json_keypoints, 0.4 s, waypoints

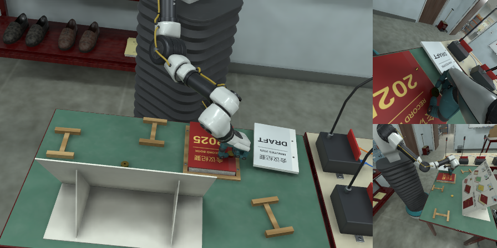R 489 -330 24, -1 -1 -100, 46 89 -1, 13, tips 17 27 106, 17 67 108, 6 43 71, -10 40 63, -21 39 57. Base. Camera 942 -1206 991, -45 60 -66, 74 67 11
{"arm": {"points": [489.8, -329.7, 143.8, 481.5, -345.1, 23.9, 496.7, -315.6, 23.7], "thumb": [16.5, 27.0, 105.9], "index": [17.2, 66.9, 107.6], "middle": [6.3, 43.3, 71.2], "ring": [-9.7, 40.3, 63.3], "little": [-20.9, 39.1, 56.8]}, "base": [0.0, 0.0, 0.000]}

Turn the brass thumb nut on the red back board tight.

{"arm": {"points": [487.1, -333.4, 143.8, 476.5, -336.0, 23.9, 495.7, -330.1, 23.8], "thumb": [17.8, 33.0, 104.5], "index": [18.2, 60.2, 105.3], "middle": [6.3, 43.4, 66.3], "ring": [-9.7, 40.3, 58.6], "little": [-20.7, 39.5, 53.6]}, "base": [-0.2, -0.1, 0.000]}
